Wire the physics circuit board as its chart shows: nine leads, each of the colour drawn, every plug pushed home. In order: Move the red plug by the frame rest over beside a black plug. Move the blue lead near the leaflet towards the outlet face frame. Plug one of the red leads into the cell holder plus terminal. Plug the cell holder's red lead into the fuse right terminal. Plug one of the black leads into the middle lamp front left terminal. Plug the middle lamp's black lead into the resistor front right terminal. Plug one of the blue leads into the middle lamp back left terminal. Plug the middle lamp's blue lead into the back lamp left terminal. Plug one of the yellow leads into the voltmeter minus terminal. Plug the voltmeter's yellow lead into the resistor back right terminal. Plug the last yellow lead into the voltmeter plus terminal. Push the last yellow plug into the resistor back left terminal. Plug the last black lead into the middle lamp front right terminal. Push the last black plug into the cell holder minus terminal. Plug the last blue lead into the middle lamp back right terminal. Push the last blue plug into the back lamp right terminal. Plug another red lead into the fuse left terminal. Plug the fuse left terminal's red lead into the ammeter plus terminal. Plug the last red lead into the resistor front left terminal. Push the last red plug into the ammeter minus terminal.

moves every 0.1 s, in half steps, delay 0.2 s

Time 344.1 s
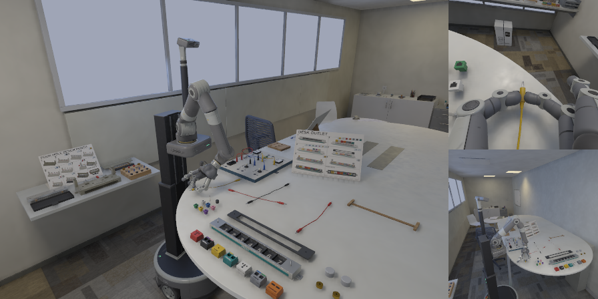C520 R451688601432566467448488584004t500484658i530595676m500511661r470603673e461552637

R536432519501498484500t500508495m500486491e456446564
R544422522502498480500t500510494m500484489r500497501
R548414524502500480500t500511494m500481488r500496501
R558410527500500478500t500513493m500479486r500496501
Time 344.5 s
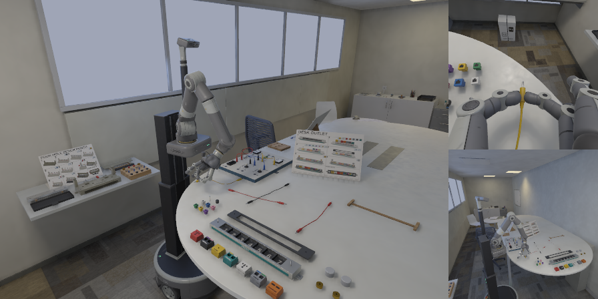C520 R457677604438571467446492584004t500484658i530594677m500511661r470600674e454540650

R566406530500498474500t500514491m500477484
R565404534502498474500t500515490m500475482
R567404534500498474500
R568404530500500476500
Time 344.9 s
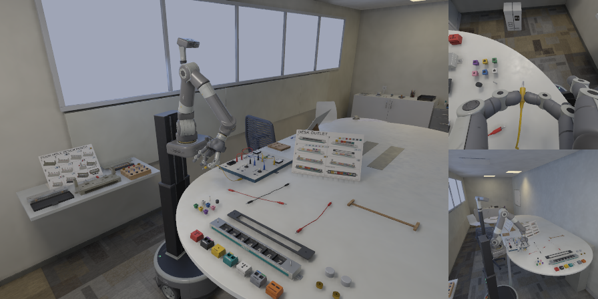C520 R471655611454582466444503583004t500484659i530594677m500511661r470594676e444529673

R564402530502500476500
R560398529500498476500
R554398527500500480500
R540418522501500486500
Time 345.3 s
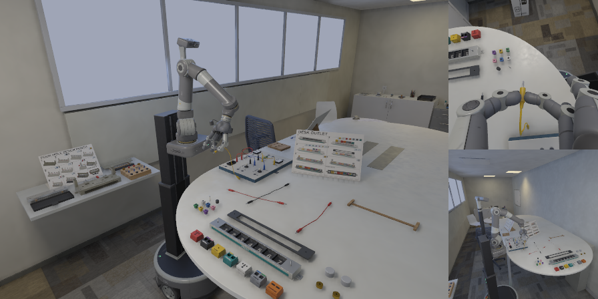C520 R486634618471589465444514582004t500484659i530594677m500511661r470594676e437525695

R527444510501500490500
R520456506501500492500e485500511
R517456510501500492500t500514491m500477484r500500501e478498498
R519454512501500492500t500511494i500498501m500482488r500498502e477498492
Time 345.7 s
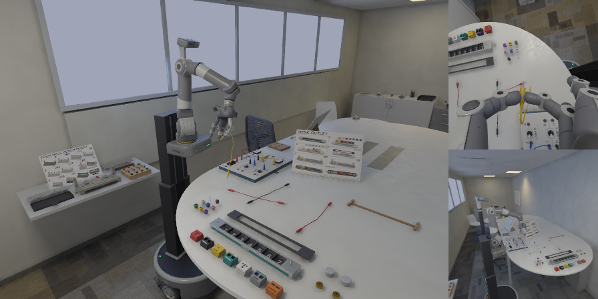C520 R495616623482592464446521581004t500484659i530594677m500511661r470594676e433525707

R523448516499500492500t500507496i500497501m500487492r500497502e477500492
R526442518499500492500i500498500r500498501e477500492
R528440523499500492500i500500499e481500492
R533432531499500490500t500509495i500502499m500484490r500502499e486502499
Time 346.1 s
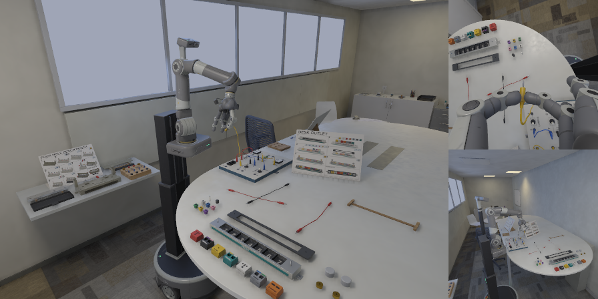C520 R500605626488592464447525581004t500484659i530593677m500511661r470593677e428525706

R542424544499502488500t500511494m500482488
R547426556501502488500t500510494m500483489r500501499
R550436567501500490500t500511494m500482488
R556450573501500490500t500512492m500480486
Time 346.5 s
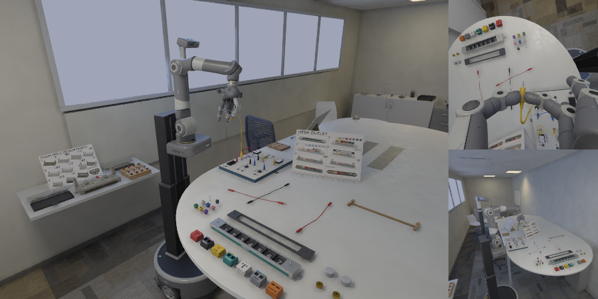C520 R508589633495593463450530581004t500484659i530594676m500511661r470593677e424525706

R559460582501502490500t500514491m500477484r500501500
R562472592501502492500t500515490i500501500m500475482
R567484600503500492500
R569492605503500492500
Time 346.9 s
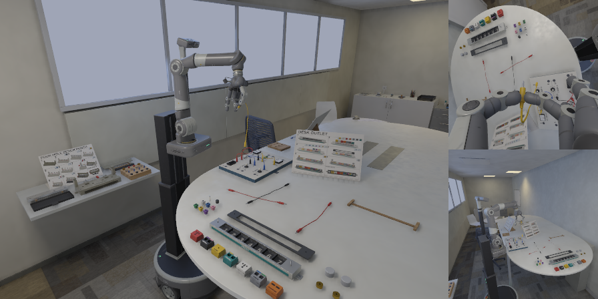C520 R520577650502593463453533582004t500484659i530594676m500511661r470594676e426525705

R569498607503502492500
R570500611505502492500
R570500611507500493500
R573502607507500491500
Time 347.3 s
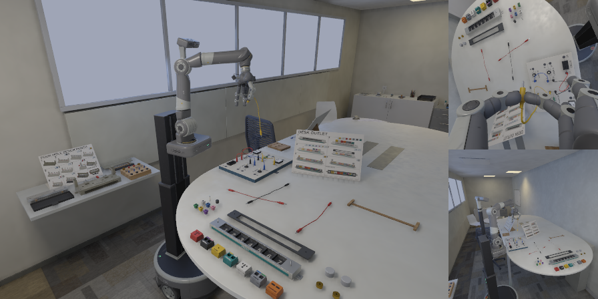C520 R536575673507593464456535583004t500484659i530595676m500511661r470595677e433525701

R573504605509500491500
R575504601509500491500
R580506597509500489500
R584508596511500489500
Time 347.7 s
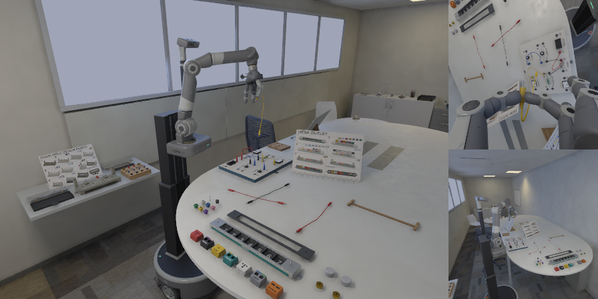C520 R550575695511594468459534585004t500484659i530595676m500511661r470595677e449526696

R586510590513498487500
R589512584513498485500
R589512580514498483500
R594516577516498481500
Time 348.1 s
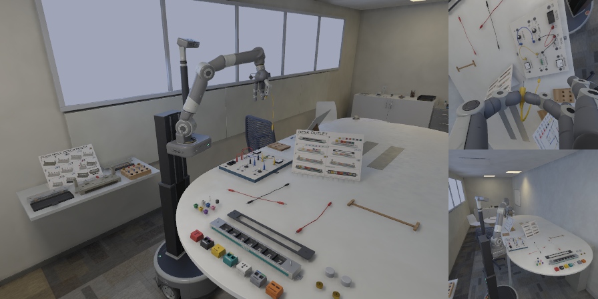C520 R568576717518595475462530587004t500484659i530595676m500511661r470595677e470533696

R598518571516498481500
R599524561518498480500
R598532553518496478500e554540501
R595538543518496478500
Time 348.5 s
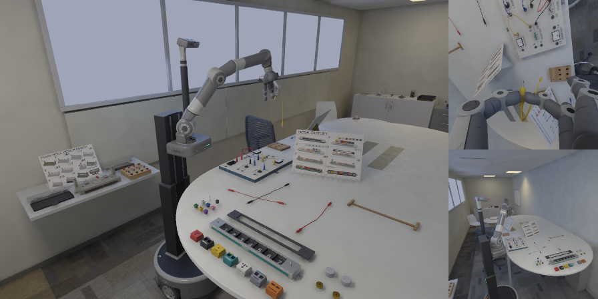C520 R588580735528595485465525590004t500484659i530595676m500511661r470595677e487543702

R593544534520496478500
R590552530520496478500
R586562524520498480500
R579568515520498482500
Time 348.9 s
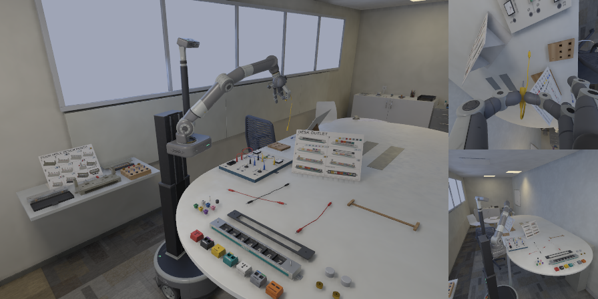C520 R612589749543590499467516593004t500484659i530595676m500511661r470595677e499553704

R572570508518496483500
R560570501516496483500
R551570494513498485500
R541562494511498489500
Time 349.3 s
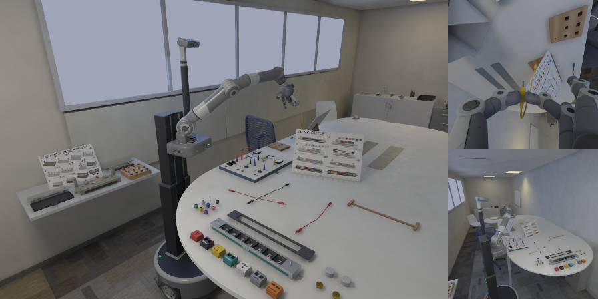C520 R630604754553584512467507594004t500484659i530595676m500511661r470595677e507561700

R533556493509498491500
R525550492507498493500
R519540492505498494500
R510528495t500513492i500499500m500478485r500499500
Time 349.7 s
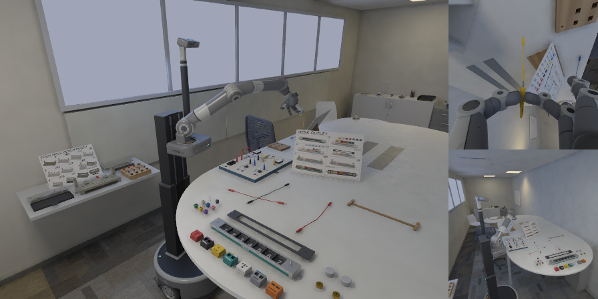C520 R639618754559578519467502594004t500484659i530595676m500511661r470595677e511567695

R504520496502500500500t500510494i500496501m500483489r500497501
R500512498t500507496m500487492
Ri500499500r500499500
Ri500502500r500501500
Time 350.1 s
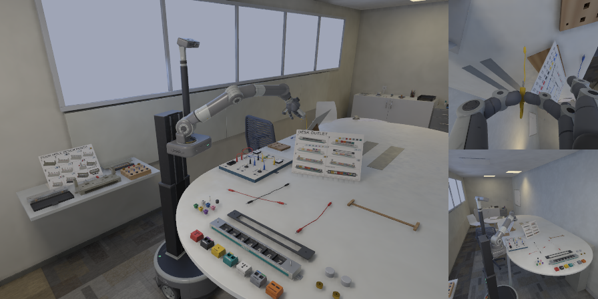C520 R642625753560577521467500594004t500484659i530593677m500511661r470593677e513570693

Rr500502499
hold
hold
hold
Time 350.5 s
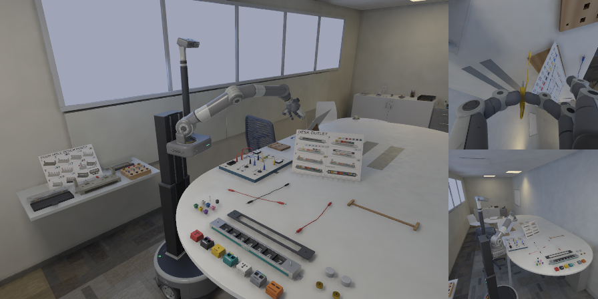C520 R642625753560577522467500594004t500484659i530594677m500511661r470593677e513570692

hold
hold
hold
hold
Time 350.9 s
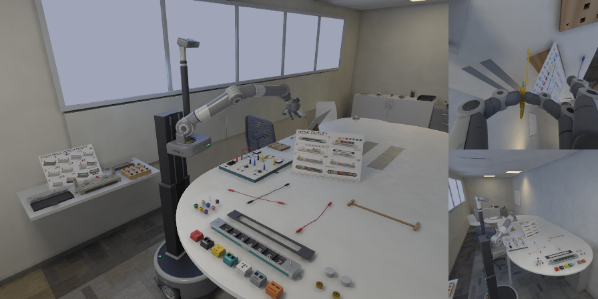C520 R642625753560577522467500594004t500484659i530594677m500511661r470594676e513570692

hold
hold
hold
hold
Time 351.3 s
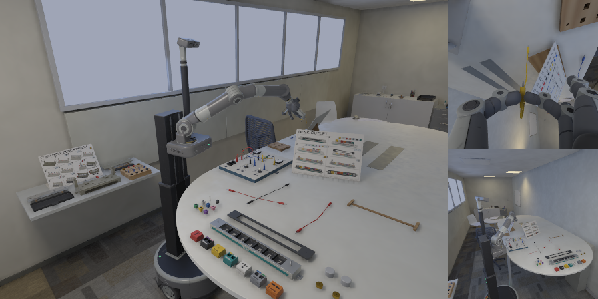C520 R642625753560577522467500594004t500484659i530594677m500511661r470594676e513570692

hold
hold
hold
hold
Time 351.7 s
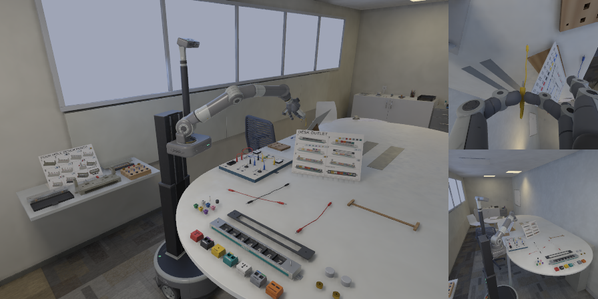C520 R642625753560577522467500594004t500484659i530594677m500511661r470594676e513570692

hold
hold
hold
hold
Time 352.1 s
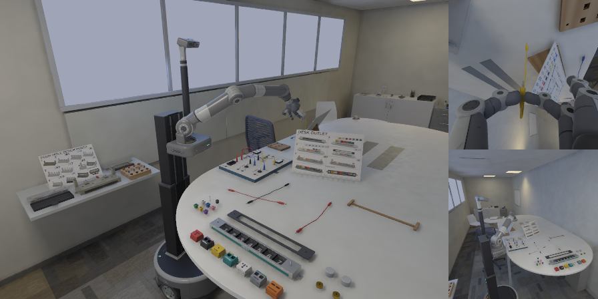C520 R642625753560577522467500594004t500484659i530594677m500511661r470594676e513570692

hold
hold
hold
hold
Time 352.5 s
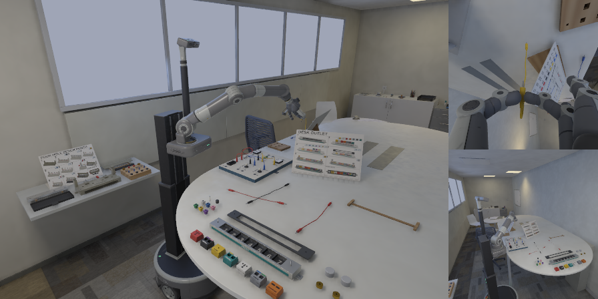C520 R642625753560577522467500594004t500484659i530594677m500511661r470594676e513570692

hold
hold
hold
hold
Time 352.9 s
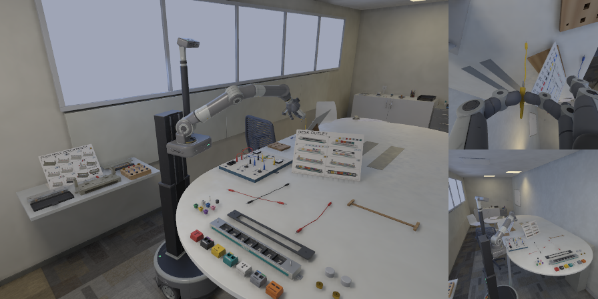C520 R642625753560577522467500594004t500484659i530594677m500511661r470594676e513570692

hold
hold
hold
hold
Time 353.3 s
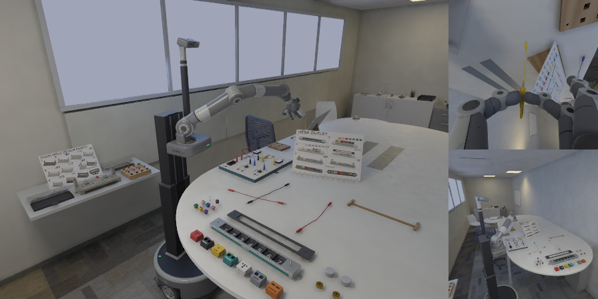C520 R642625753560577522467500594004t500484659i530594677m500511661r470594676e513570692

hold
R502504496
R505510490
R507516485
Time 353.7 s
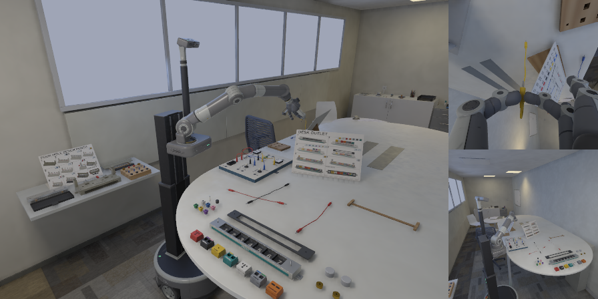C520 R642625753560577522467500594004t500484659i530594677m500511661r470594676e513570692

R508522481500502500500
R500528478500506500500e503504486
R492532475500510502500e497498484
R485532471500512504500
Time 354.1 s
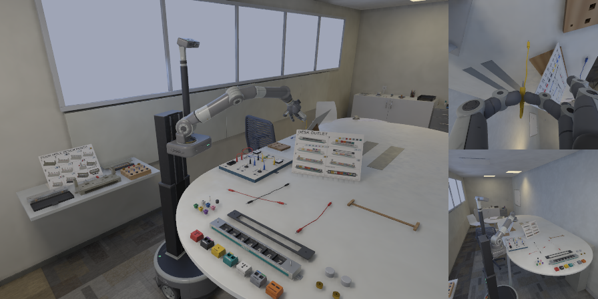C520 R644629750560577521467500594004t500484659i530594677m500511661r470594676e514571691

R477534468498516504500t500508496i500501499m500486491r500501500
R467538467498520504500t500507496m500487492
R461540464498524504500t500509495m500485490
R453544460498528504500t500510494m500482488
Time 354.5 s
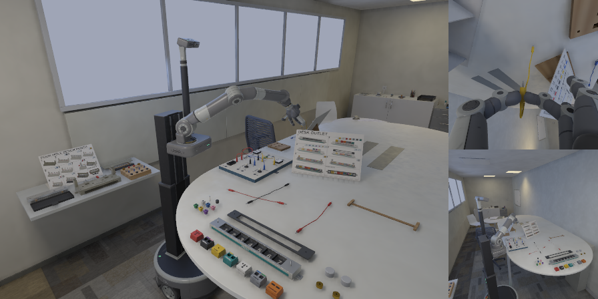C520 R641637743560578515476500597004t500484659i530594677m500511661r470594676e512569688

R444546457498530504500t500512493m500480487
R435546458498534502500t500513492m500478485
R429544460496536502500t500515491m500476483
R429548460496534500500t500515490m500475482e474468526
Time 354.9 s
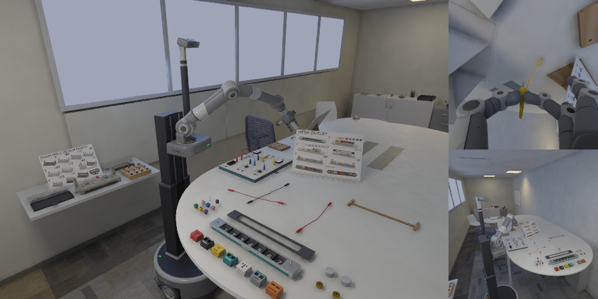C520 R630647734560580501497501600004t500484659i530595676m500511661r470595676e506561689

R435552458496532500500
R442558455496528498500
R450558457498524498500
R457556462498520498500
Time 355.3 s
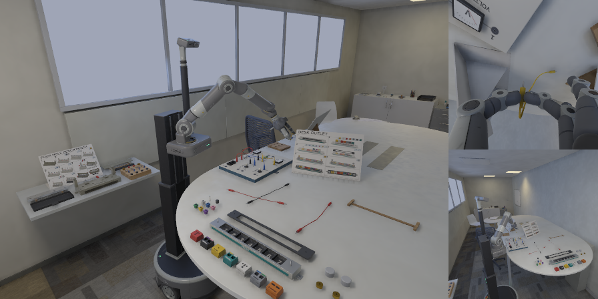C520 R615658724559579484523502597004t500484659i530595676m500511661r470595676e499553695

R465554465498518498500
R471550467498514498500
R476542472498510498500
R484536478t500514491i500499500m500477484r500499500
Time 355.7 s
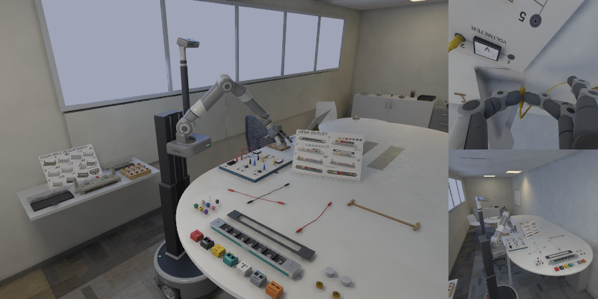C520 R605670715558578474538503592004t500484659i530595676m500511661r470595676e499552698

R487532483t500511494i500497501m500482488r500497501
R493524487t500507496i500497501m500487492r500496501
R497516494i500499501r500499500
R498506498500502500500i500501500
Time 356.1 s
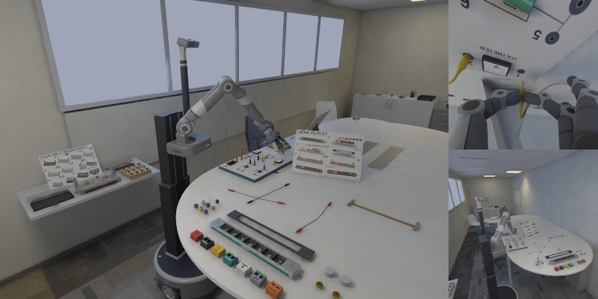C520 R601679710557577471542503591004t500484659i530593676m500511661r470594677e501554699

Rr500502499
hold
R500500500
hold
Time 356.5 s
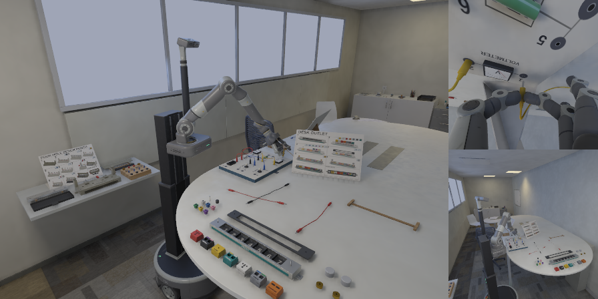C520 R601681709557577470543503590004t500484659i530593677m500511661r470593676e501555699

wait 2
R498510500
R498518500
R502516498
R504510498
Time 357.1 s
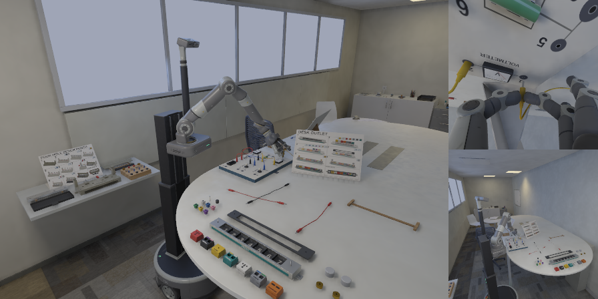C520 R601683709557577470543503590004t500484659i530593677m500511661r470593676e502556700

R502506498
R502504498
R500504498
R500504500
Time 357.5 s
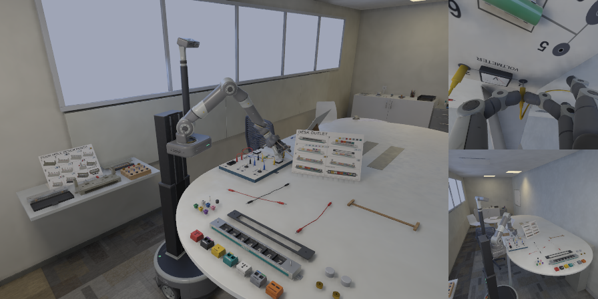C520 R601685709557577470543503590004t500484659i530593677m500511661r470593676e503557700

R500502500
hold
hold
hold
hold
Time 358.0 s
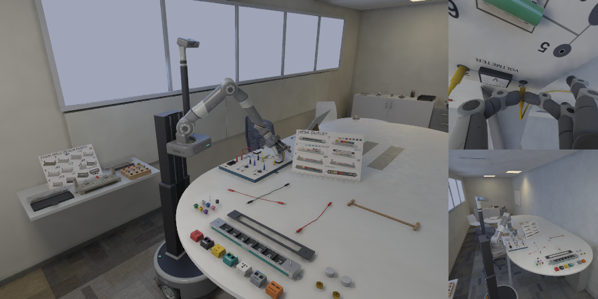C520 R601685709557577470543503590004t500484659i530593677m500511661r470593676e504558700

R498502500
R498502502
R498502502t500508495i500501499m500486491r500501500
R496502502m500487492
R498504500t500509495m500485490
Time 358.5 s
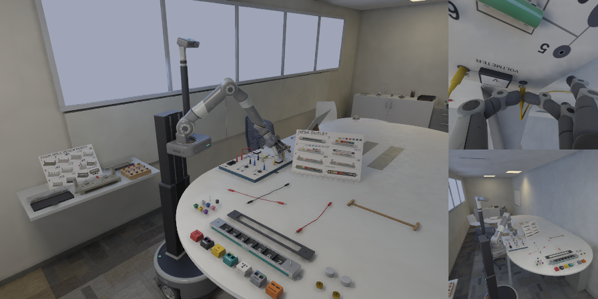C520 R601686709557577470543503590004t500484659i530593677m500511661r470593676e504558700

R498506500t500510494m500482489
R498510500t500512493m500480487
R500514500t500513492m500478485
R500514500t500515491m500476483
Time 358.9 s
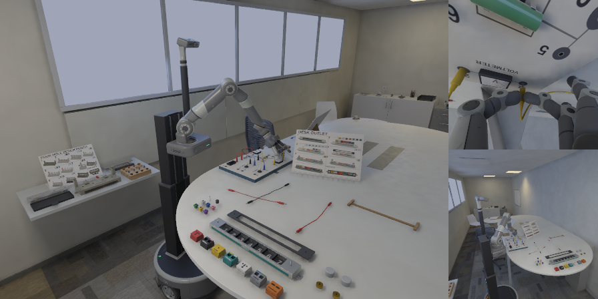C520 R601686709557577470543503590004t500484659i530594676m500511661r470594676e504558700

Rt500516490m500475482
R498508500
hold
hold
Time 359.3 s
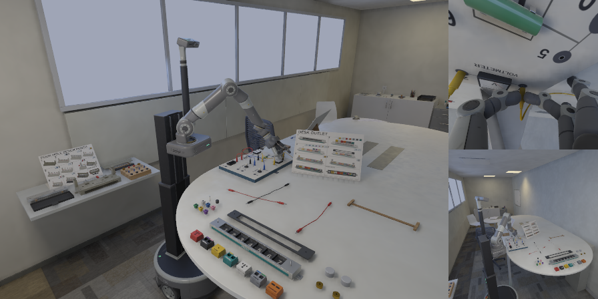C520 R601687709557576470543503590004t500484659i530594676m500511661r470594676e505559700

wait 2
R500504500t500508495m500486492
R500502498502500504500t500501500m500499500e501502486
R500498498509500515500t500498500m500501500e502502458
R500494498516498526500t500497500m500503500
R502488496521498530500t500495500m500504500
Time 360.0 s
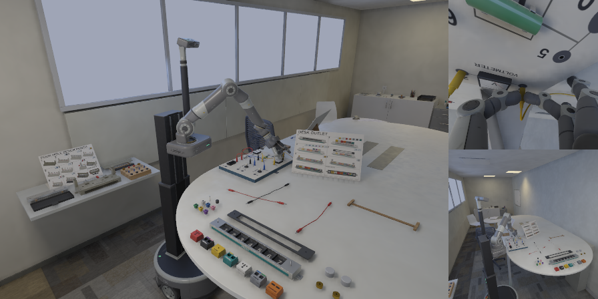C520 R601687709555578471543503590004t500484659i530594676m500511661r470594676e505559699

R504482496523498532500t500494500i500509496m500508500r500509496
R506482497523498534500t500496499i500516491r500517491
R506488497525498536500t500498499i500522488m500504499r500520488
R508494497529498537500t500500499i500519487r500519487
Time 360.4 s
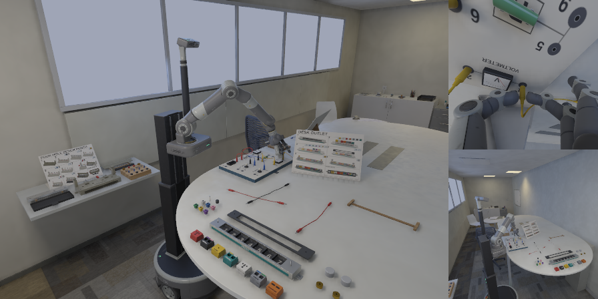C520 R601685709536592484542499591014t500479659i530598675m500516661r470598675e505561686

R509496495529498539500i500515489r500515489
R509498495525498534500t500506500i500508493m500495500r500511491
R504500498514500519500
Rm500495500
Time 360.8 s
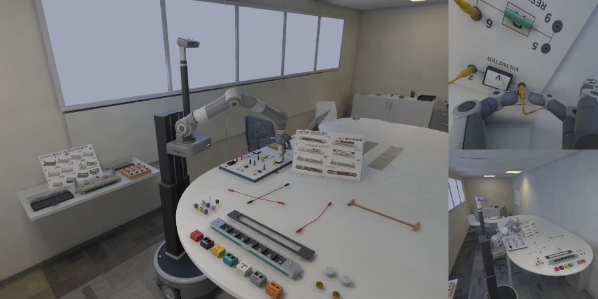C520 R601683709509600504541493591017t500478658i530618663m500519660r470620660e511572673

R498498502t500504500m500495500
Rt500504500m500495500
Rt500499500m500495500
Rt500500499m500498499
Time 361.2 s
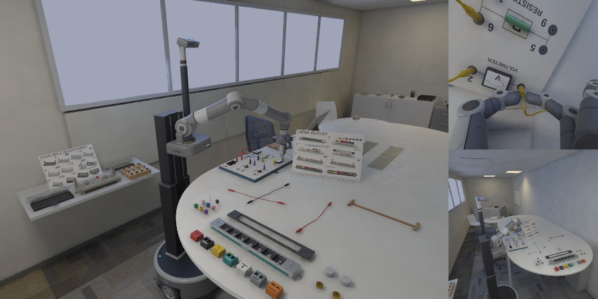C520 R601683709504600508542492591006t500484658i530621660m500513660r470624657e513577672

Rt500505497i500501499m500492496r500497503
Rt500509495i500497502m500488493r500495505
Rt500511494i500493505m500485491r500493506
Ri500492506r500492506
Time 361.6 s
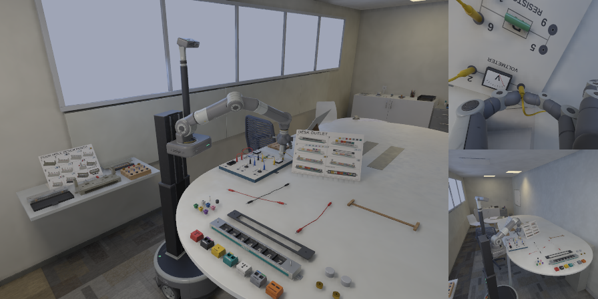C520 R602684709504600508542492590004t500483658i530621661m500510660r470623658e513577672

R502502502t500511494i500495504r500492506
R502504502i500498501r500492506
R500508502r500492505
R500512502r500492505
